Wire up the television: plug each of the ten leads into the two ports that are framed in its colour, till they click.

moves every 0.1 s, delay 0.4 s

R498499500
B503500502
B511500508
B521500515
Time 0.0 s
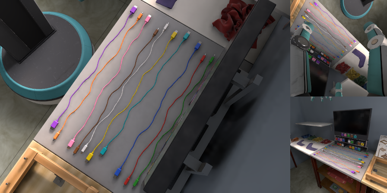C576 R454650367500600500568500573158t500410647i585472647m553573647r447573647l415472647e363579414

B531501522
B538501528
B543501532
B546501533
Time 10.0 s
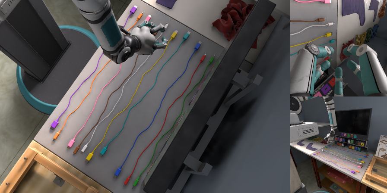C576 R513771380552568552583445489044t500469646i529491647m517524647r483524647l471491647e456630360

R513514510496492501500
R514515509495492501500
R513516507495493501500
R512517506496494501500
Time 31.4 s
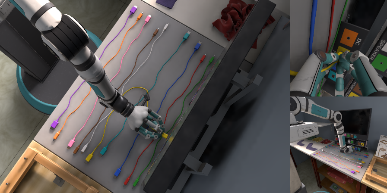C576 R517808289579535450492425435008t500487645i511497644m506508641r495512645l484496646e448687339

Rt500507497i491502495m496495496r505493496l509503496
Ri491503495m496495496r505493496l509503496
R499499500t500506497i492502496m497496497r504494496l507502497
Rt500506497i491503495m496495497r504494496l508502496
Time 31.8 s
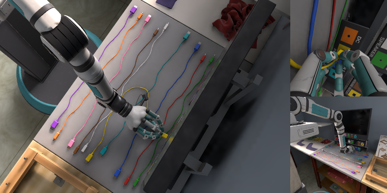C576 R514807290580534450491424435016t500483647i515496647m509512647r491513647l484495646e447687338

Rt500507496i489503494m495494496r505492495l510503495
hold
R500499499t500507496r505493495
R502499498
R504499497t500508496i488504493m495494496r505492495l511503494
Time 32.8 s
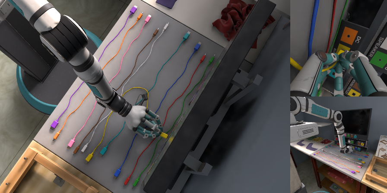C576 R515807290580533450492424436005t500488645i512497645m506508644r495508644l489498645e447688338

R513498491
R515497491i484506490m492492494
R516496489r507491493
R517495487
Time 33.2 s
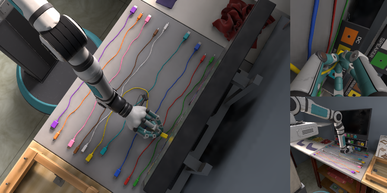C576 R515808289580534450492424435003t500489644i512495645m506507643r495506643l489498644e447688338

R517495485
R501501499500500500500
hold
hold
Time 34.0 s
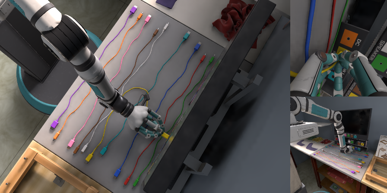C576 R517808290580534451492424435003t500489645i511495645m506507643r495505642l489498644e447688339

R498499499t500505496i490505493m496496495r504496496l510501494
R496498500501501502500t500494500i503500498m503506500r496507501l497497499
R493498503502501503500t500484502i515497501m509515503r489516504l486493502
R489495506503500504500t500483502i517496502m510516504r489517504l483493502
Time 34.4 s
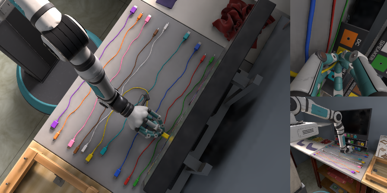C576 R517808290580534451493424435003t500489645i511495645m506507643r495505642l489498644e447688339

R487492508504500506500t500486501
R486488509505500508500i507498501l493498501
R483482510506500510500t500499501
R478472510508502511500
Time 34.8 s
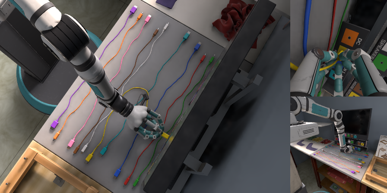C576 R514807291578539452496426433030t500475646i521493645m513518645r487517645l479493645e448683338

R474466510508506511500t500502500
R469473507507511509500
R465484505505515507500
R464492502504517504500
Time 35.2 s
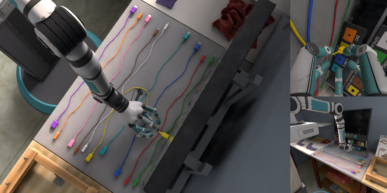C576 R506800295571554455505432427043t500470647i528491646m517523647r483523646l472491646e448666336

R465495500503518503500t500501500i499500500m499499500r500499500l501500500
R465496499502519502500
R465496500502519502500t500505498i493502497m495494497r504494497l507502497
R465496500502519502500t500502500i498501500m499498500r501499500l502501500
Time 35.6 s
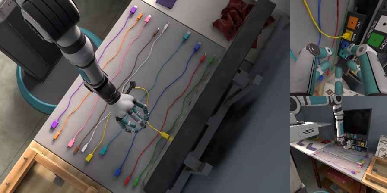C576 R492792297555565448496439421042t500471646i528491646m517524647r483523646l472491646e448650338

R465497499502519502500t500502499i496501499m498497499r502497499l503501499
R465497499502519501500t500506498i491503497m495492497r505493497l508503497
R465497499502519501500t500499501i501500501m500500501r499501501l499500501
R465497500503519501500t500503500i496501499m498496499r502497499l504501499
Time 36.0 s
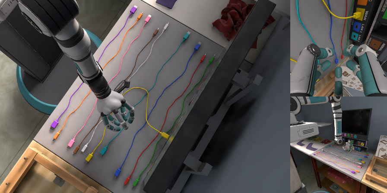C576 R476791296537568437476442422034t500474645i524492645m514520645r485520645l476492645e449646340

R465498500503518501500t500496502i505498503m504505503r497505503l495498503
R464498499503518501500i504499502m503504502
R464498499503519501500t500497501
R465499499502519500500m501502500
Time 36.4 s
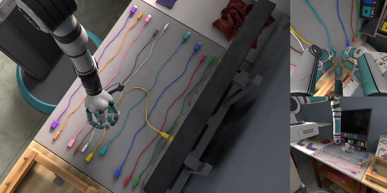C576 R461790296517571432456444430029t500476646i522493645m513517645r486518645l478493645e448643340

R465500499502518500500
R464500500503518500500
R464500500503519500500
R464502499503519500500
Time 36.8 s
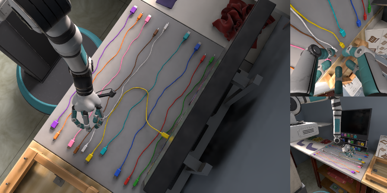C576 R445790295498574433438446442037t500473647i525492647m515521647r485521647l475492647e445641338

R465504499503518499500
R467506500502516499500
R471509500502515499500
R479514500501511500500
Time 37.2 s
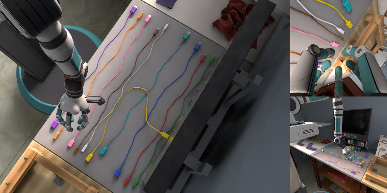C576 R429790295480577440424449459037t500473647i525492647m515521646r485522647l475492647e440640334

R487517501501507500500
R493511501
hold
hold
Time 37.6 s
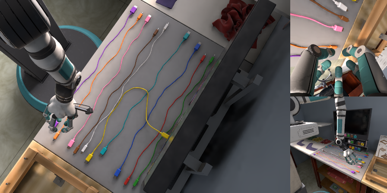C576 R417795295469579447417451475037t500473647i525492647m515521646r485522647l475492647e435643329

hold
hold
R500510499
R500520498
R499523497499500501500
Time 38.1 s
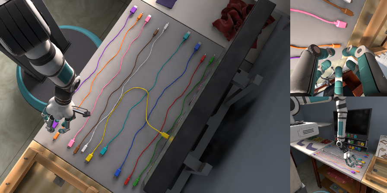C576 R415798295468580449416451477037t500473647i525492647m515521646r485522647l475492647e435646327

R498520495
R496514493
R493508490
R492504489
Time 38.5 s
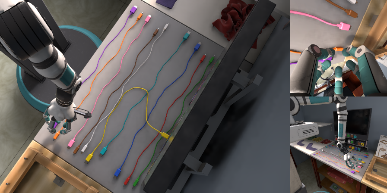C576 R415805294467579448416450477037t500473647i525492647m515521646r485522647l475492647e435653326

R492501489
R492499489
R492499490t500502500i498500500m499499500r501498500l502501500
R495501494t500505500i495501500m497496500r503495500l505502500
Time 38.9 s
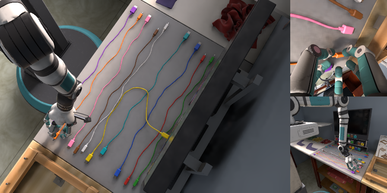C576 R413809290467579448416450477037t500473647i525492647m515521646r485522647l475492647e433658324

R498503498t500505500i494502500l506502500
R500503501t500505500i494502500m497496500r503495500l506502500
R500502501t500505500i494502500m497496500r504495500
Rt500499500i494502499m497496500l500499499
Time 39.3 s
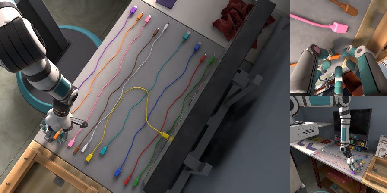C576 R410810285467579448416450477033t500476647i524492647m515520647r485520647l476492647e429659321

Ri494502499m497496500r504495499
Ri494502500m497496500r504495500
Rm497496500r503495500
Ri496501500m497495500r503496500
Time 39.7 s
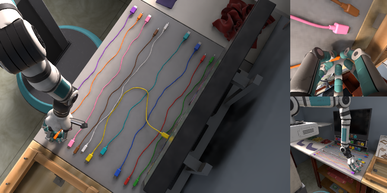C576 R410811285467579448416450477022t500480647i516495647m511515647r489514647l480495647e429660321

Rt500502500i496501498m498497498r502497498l504500499
Rt500506498i492503494m495493494r505493494l510502496
Rt500510496i487505491m492489491r508490491l515503493
Rt500508496i491504493m494492493r507493493l512501494
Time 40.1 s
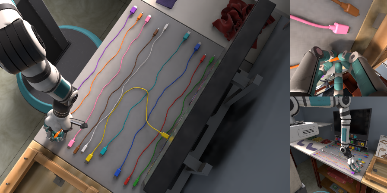C576 R410811285467579448416450477015t500479646i511496647m508511647r493509647l479494646e429660321

Rt500506497i494504496m495494496r506495496l509498496
hold
hold
R503495504
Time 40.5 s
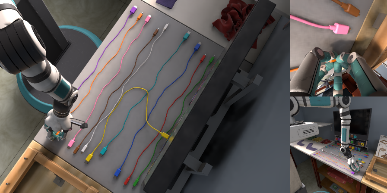C576 R410811285467579448416450477007t500482646i506496644m506508644r494505644l482498645e429660321

R508491508
R513491513
R517493517l509496497
R520497518
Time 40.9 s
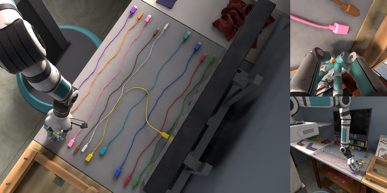C576 R411810286467579448416450477007t500482645i506495644m506508645r494505644l482498645e429659322

R519500517
R513505512
R507509507
R503507503
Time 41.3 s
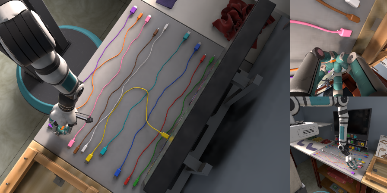C576 R418808292467579448416450477007t500482646i505495644m506508644r494505644l482497646e437656327

R500502501
Rl510496496
hold
hold
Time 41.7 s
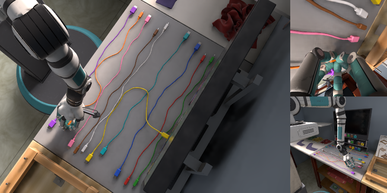C576 R422811296467579448416450477007t500482646i505495644m506508644r494504644l482497646e442659330

Rt500504498i497503498m497496497r504497497l506498497
Rt500501499i499501499m499499499r501499499l502499499
Rt500499500i501500500m500501500r500501500l499500500
Rm500501500r500501500
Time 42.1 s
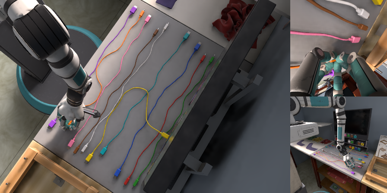C576 R422811296467579448416450477007t500482646i505495644m506508644r494504644l482497646e441659330

Rt500499500i501500500m500501500r499501500l500499500
Ri502500500m500501500r499501500l500499500
Rt500496500i504499500m502502500r498503500l497498500
Rt500491500i512498501m506508500r494510501l493496500
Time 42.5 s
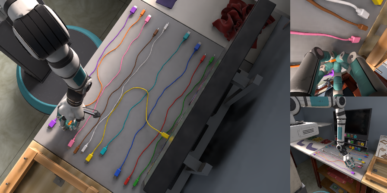C576 R422811296467579448416450477010t500481646i506495644m507509645r493505645l480497646e441659330

Rt500491500i515497502m508510501r493514502l492495500
Ri514498503r494512502l495496501
Rt500495501m504506501r496508501l499498500
Rt500495502m502503501l499498501
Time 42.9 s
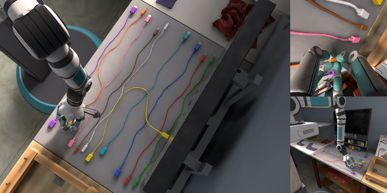C576 R422811296467579448416450477018t500476646i511494644m509512645r491509644l477495646e441659330

Rt500498501l500498500
Rt500501500i495502497m497495498r504496498l506501498
Rt500505498i489504494m493490494r507490495l511503495
Rt500508497i486504493m491488493r509488493l514504494
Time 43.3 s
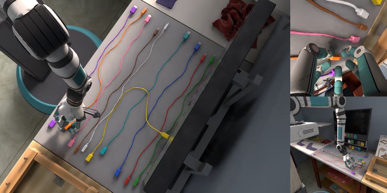C576 R422810296467579448416450477036t500473645i524492647m515521646r485521646l474493646e441659330

Ri491503495m494492495
Ri497501498m498497498r502497498l505501498
Rt500497502i504499503m503504503r498503503l495498502
Rt500493503i507498505m505506505r496506505l491497504
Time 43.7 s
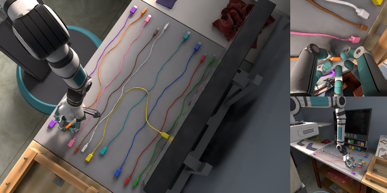C576 R422811296467579448416450477020t500477643i515495642m509513642r491513642l483495642e441659330

Rt500495503i508498504m505507504r495507504l493498504
R499498500t500496503i510497504m506508504r493509504l492497504
R499496500
R500492501
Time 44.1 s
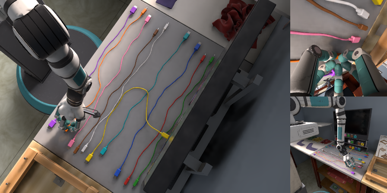C576 R422811296467579448416450477020t500477644i515495643m510513643r491512643l483494643e441659330

R500491501r499502501
R499494501
Rm500501500
hold
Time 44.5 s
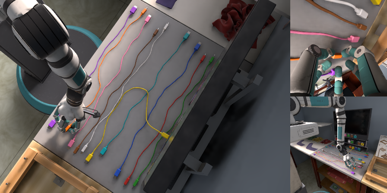C576 R422809296467579448416450477036t500473647i524492646m515520646r485521646l475492646e441658330

hold
R502492506
R504484513
R506480517
R506481518
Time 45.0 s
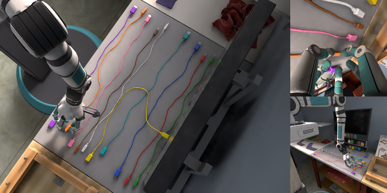C576 R422808296467579448416450477037t500473647i525492646m515521647r484522647l475492646e441656330

R506485517
R504489514
R502494508
hold
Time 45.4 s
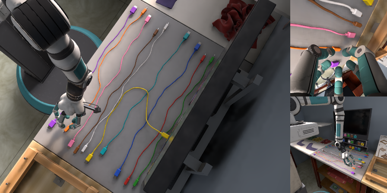C576 R425801301467579448416450477038t500473647i525492646m515522647r484522647l475492646e445649335

hold
hold
R496509491500503500500
R493517483500505500500
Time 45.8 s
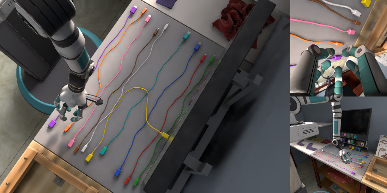C576 R426797306467579448416450477038t500473647i525492646m515522647r484522647l475492646e447646338

R492519481500506500500
R493517482500506500500
R493514485500504499500
R493511487500503499500
